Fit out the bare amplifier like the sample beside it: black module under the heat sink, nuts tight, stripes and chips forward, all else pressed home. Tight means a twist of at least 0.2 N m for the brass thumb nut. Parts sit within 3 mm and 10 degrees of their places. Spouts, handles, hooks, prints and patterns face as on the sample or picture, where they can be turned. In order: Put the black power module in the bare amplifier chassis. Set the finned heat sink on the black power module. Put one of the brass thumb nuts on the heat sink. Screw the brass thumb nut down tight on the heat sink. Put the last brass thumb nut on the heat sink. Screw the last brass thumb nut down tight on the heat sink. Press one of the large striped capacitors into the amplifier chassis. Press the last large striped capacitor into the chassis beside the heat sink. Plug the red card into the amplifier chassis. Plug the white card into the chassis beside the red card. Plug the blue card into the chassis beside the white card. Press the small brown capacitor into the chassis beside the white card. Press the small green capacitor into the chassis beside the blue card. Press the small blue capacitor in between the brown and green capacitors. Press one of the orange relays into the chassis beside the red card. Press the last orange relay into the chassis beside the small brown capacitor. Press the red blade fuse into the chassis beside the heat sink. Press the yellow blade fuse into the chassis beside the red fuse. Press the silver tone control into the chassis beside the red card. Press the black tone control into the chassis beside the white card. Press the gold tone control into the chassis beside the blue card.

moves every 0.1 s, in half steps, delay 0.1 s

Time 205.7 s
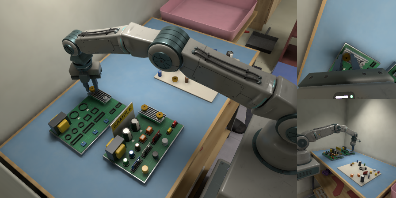C549 R429681420500600500600500492024e506603380

R500502498500614502500
R500502498500614500500
R500502498500614500500
R500502498500610500500
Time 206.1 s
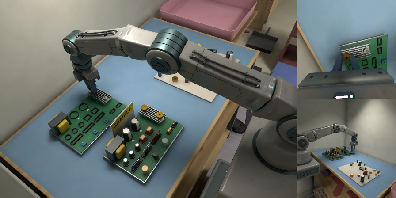C549 R429681420500600500564500423024e504603378

R502502498500592500500
R502502498500570500500
R502502498500542500500
hold
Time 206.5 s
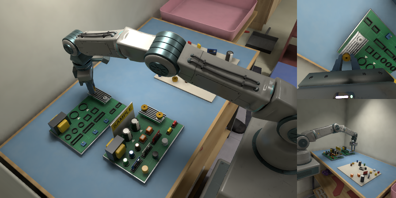C549 R429681420500600500510500400024e503604376

hold
hold
R500500500500500500500
hold
hold
hold
R500500500500500500500
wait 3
R500500498500472500510
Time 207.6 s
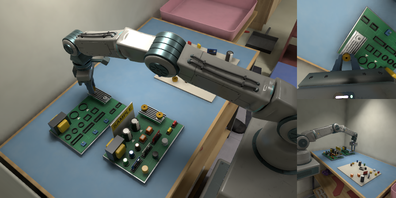C549 R429681420500600500506500400024e503604376

R502502498500442500507
R502502498500412500500
R502500500500396500500
R500498502500386500500
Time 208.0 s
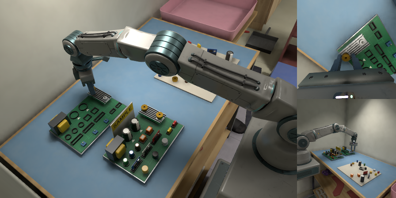C549 R429681419500600500540500408031e504603376

R500500500500386500500
R500500502500386500500
R500500500500384500500
R500498500500384500500
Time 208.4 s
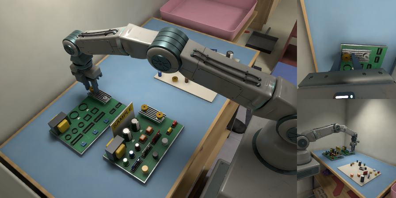C549 R429681419500600500593500464031e505603379

R500498500500386500500
R500500502500386500500
R500500500500384500500
R500500502502384500500
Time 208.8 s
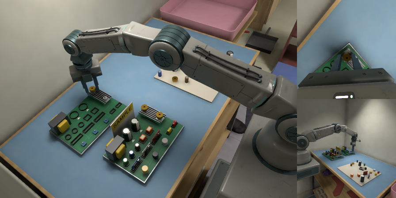C549 R429681419499600500591501542031e506603382

R500500500502384500500
R500500500500386500500
R502500500500386500500
R500500502500386500500
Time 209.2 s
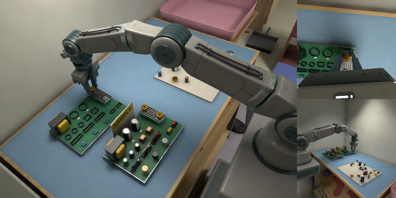C549 R429681419500600500532500595031e507603384

R500498500500384500500
R500500502500384500500
R502500500502384500500
R500500500502386500500
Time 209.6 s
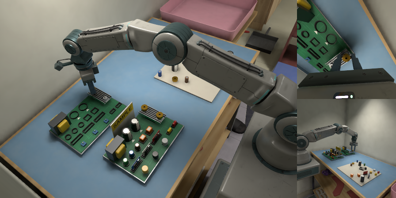C549 R429681420499600500453500589031e509604387

R500500500500386500500
R500500500500386500500
R500500500500384500500
R500498500500384500500
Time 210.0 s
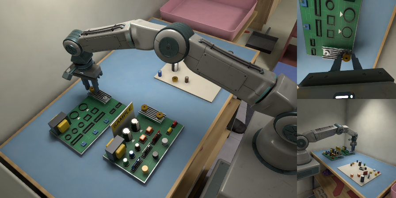C549 R429681420500600500404500528031e510604389

R500500500500388500500
R500500500502406500500
R500500500502432500490
R500500500500486500500
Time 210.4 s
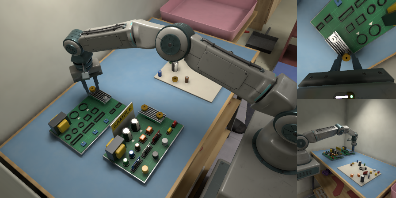C549 R429681420500600500411500454031e511605391

R500500500498538500500
R500500500500582500500
R500500500500604500496
R500500500500614500500
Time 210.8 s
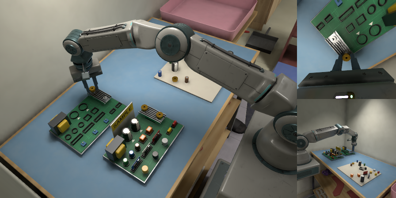C549 R429681420500600500405500468025e510605390

R500500498500614500500
R500500498500616500500
R500500498500616502500
R498500498500616502500
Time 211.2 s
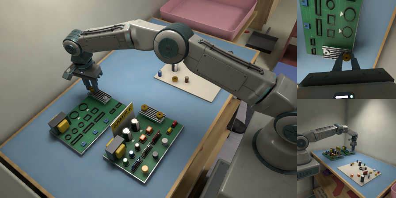C549 R429681420500600500411500546025e509604388

R498500498500614500500e497502493
R498500498500614500500
R498500500498616502500
R498500500500616502500
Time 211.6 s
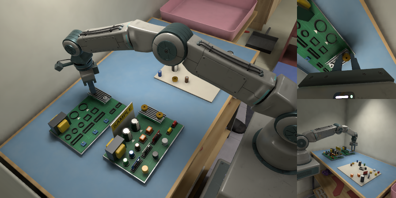C549 R429681420500600500472500596025e508604386

R498500500500614500500
R498500500500614500500
R498500498500616502500
R498500498500616502500
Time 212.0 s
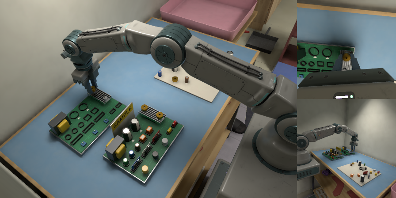C549 R429681420500600500550500587025e507603384

R498502498500616500500
R498502498500614500500
R498502498500614500500
R500502500500616502500
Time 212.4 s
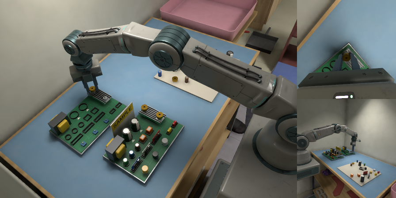C549 R429681420500600500597500524025e506603381

R500502498500616502500
R500502498500616500500
R500502498498614500500
R500502498500614500500
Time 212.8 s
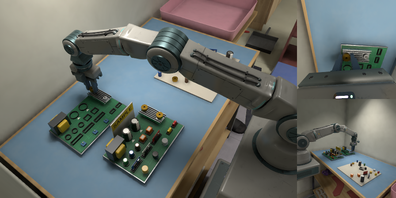C549 R429681420500600500584500446025e505603378

R500502498500612500500
R500502498500596500500
R500502498500572500500
R500502498500540500500
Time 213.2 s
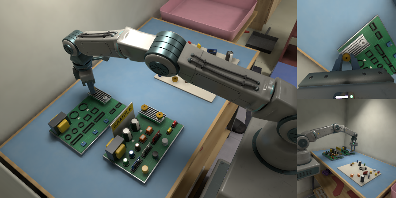C549 R429681420500600500525500403025e503604376

R502502498500516500500
hold
hold
R500500500500500500500
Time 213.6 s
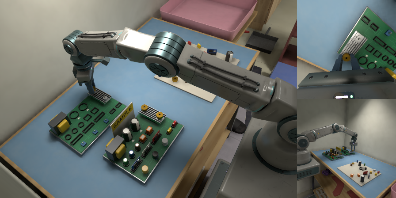C549 R429681420499600501506501400025e503604375

hold
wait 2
R500500498500472500510
R499502496500442500507
R501502496500412500500
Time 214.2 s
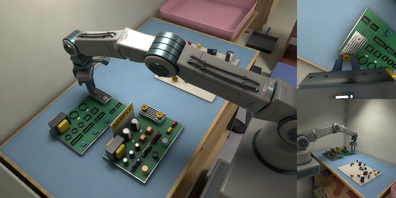C549 R429681420499600501512501401025e503604375

R502500502500394500500
R501498504500386500500
R498498502500384500500
R500500500500384500500
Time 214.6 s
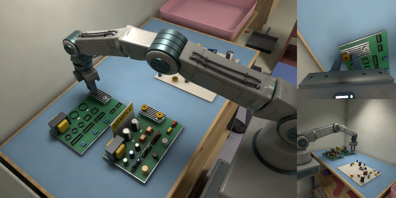C549 R429681419499600500572501431032e504603378

R502500500500384500500
R500500500500386500500
R500498500500386500500
R500500502500384500500
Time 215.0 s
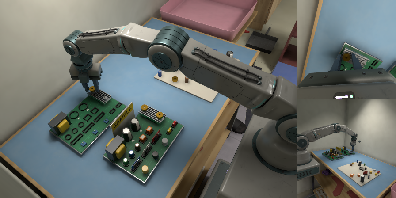C549 R429681419499600500600501505032e506603380

R500500500500384500500
R500500500502384500500
R500500500502384500500
R500498500500384500500
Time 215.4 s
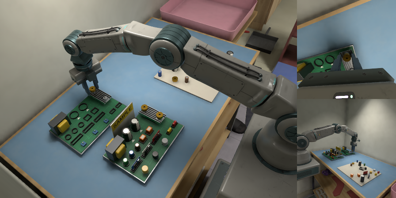C549 R429681420499600500566500575032e507603383

R500498502500384500500
R500500502500384500500
R502500500500384500500
R500500500500386500500
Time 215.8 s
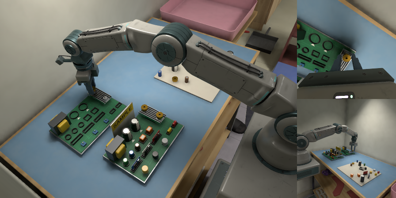C549 R429681420499600500490500600032e508603385

R500500500502384500500
R500500500502384500500
R502500500500384500500
R500500500500384500500
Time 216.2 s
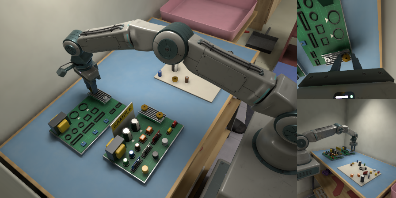C549 R429681420499600500421499561032e509604388

R500500500500384500500
R500500500502386500500
R500498500500388500500
R500498500500404500500
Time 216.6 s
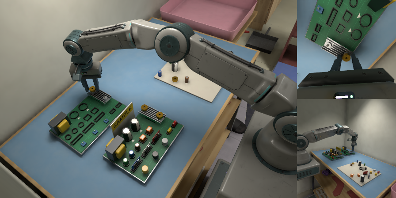C549 R429681420500600500401500485032e510605390

R500500502500432500490
R500502500500486500500
R500502500500540500500
R500502500500582500500
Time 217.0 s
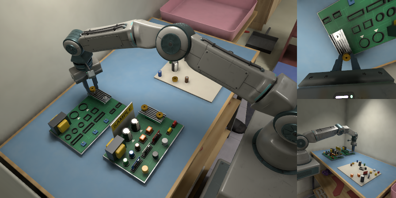C549 R429681420499600500418500443025e511606391

R500502500500604500496
R500502498500614500500
R500502498500616500500
R500502498500616500500
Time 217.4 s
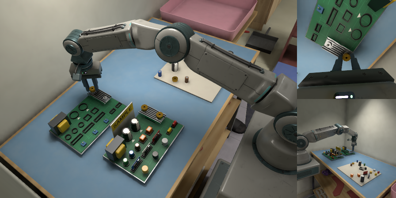C549 R429681420500600500400500505025e510605389

R500502498498616500500
R498502498498616500500
R498502498500616500500
R498502498500616500500
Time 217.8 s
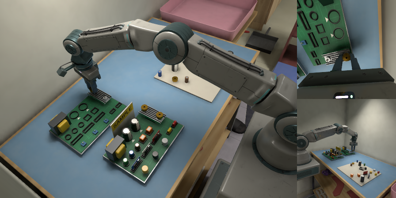C549 R429681420500600500435500576025e509604387

R498502498500616500500
R498502498500616502500
R498502498500616502500
R498502498500616500500
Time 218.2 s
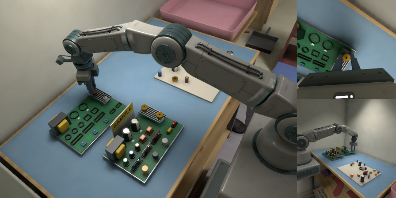C549 R429681420500600500511500599025e507603384

R498502498500614500500
R498502498500614500500
R498502498500616500500
R498502498500616500500
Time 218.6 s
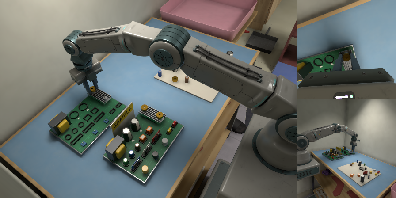C549 R429681420500600500579500561025e506603381

R498502498500616500500
R500502498500616502500
R500502498500616502500
R500502498500616500500
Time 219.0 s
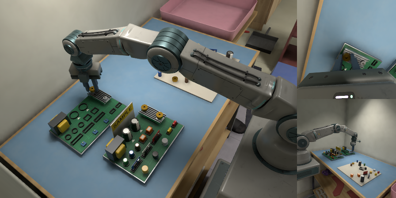C549 R429681420500600500599500485025e505603379

R500502498500616500500
R500504498500616500500
R500504498500612500500
R500504498500596500500
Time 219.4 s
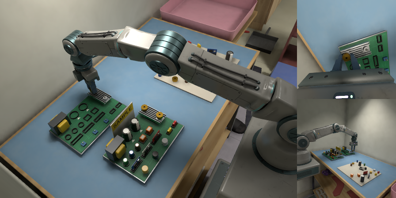C549 R429681420500600501557501418025e503604376

R500504498500572500500
R502504498500542500500
hold
hold
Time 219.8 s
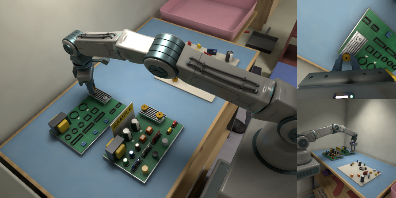C549 R429681420500600501508501400025e503604375

hold
R500500500500500500500
hold
hold
hold
R500500500500500500500
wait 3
R500502498498472500510
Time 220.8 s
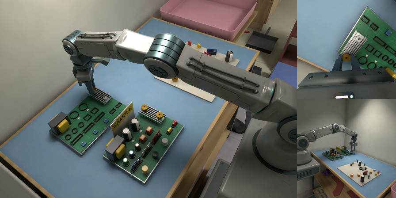C549 R429681420499600501506501400025e503604374

R501502496498442500507
R502502498500412500500
R500500500500396500500
R500500500500388500500
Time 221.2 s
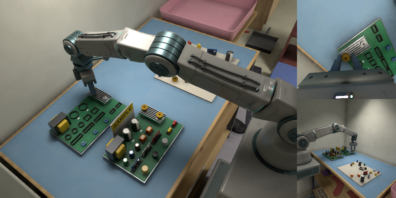C549 R429681419499600500548501412032e503603375

R500500502500386500500
R500498500500386500500
R500500500500386500500
R500502502500386500500
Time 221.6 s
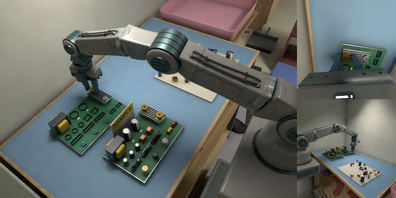C549 R429681419499600500596500473032e504603378

R500500502500384500500
R500498500502384500500
R500500500502386500500
R500498500500386500500
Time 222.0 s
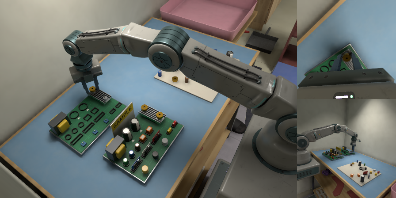C549 R429682420500600500586500551032e506603381

R500500502500386500500
R502500502500386500500
R500500498500386500500
R500498500500386500500
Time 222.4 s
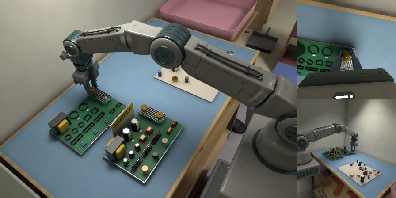C549 R429682419500600500524500597032e507603383

R500500502500384500500
R500500500502384500500
R500500500502386500500
R500500500500386500500
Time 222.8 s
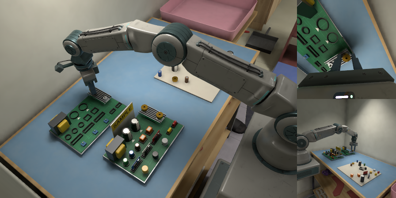C549 R429681420499600500446499584032e508603386

R502500502500386500500
R500500502500386500500
R500498500502388500500
R500500500502406500500
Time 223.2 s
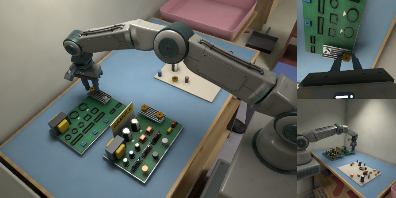C549 R429681420499600500402499520032e509604388

R500500502500428500500
R500500502500460500500
R500500500500484500500
hold
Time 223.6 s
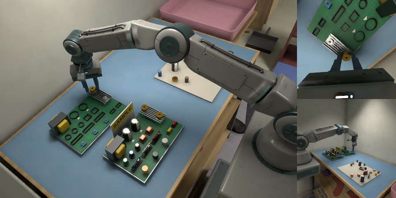C549 R429682420500600500403500477032e510605390

R500498500500500500468
hold
hold
hold
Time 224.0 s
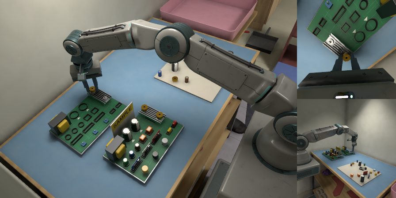C549 R429681420500600500403500477024e510605390

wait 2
R500500500500526500500
R500500500500554500500
R500500498500582500500
R500500498500600500500
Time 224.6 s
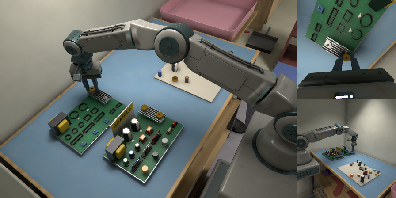C549 R429681420500600500400500501024e510605389

R500500498500608500500
R500500498500610500500
R500500498500610500500
R498500498500610500500
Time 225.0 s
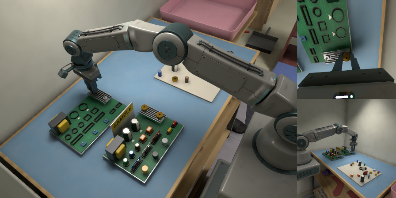C549 R429681420500600500428500569024e509604387

R498500498500610502500
R498500498500610502500
R498500498500610502500
R498500500500610502500
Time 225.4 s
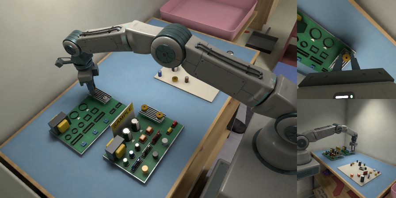C549 R429681420500600500496500600024e507603384

R498500500500610502500
R498500500500610502500
R498502498500610502500
R498502498500612502500
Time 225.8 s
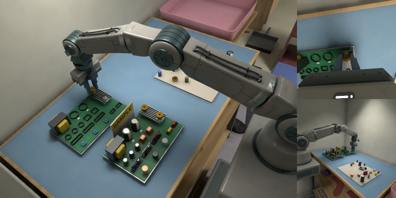C549 R429681420500600500567500575024e506603382

R498502498500612500500
R498502498500610500500
R498502498500610500500
R500502498500610500500
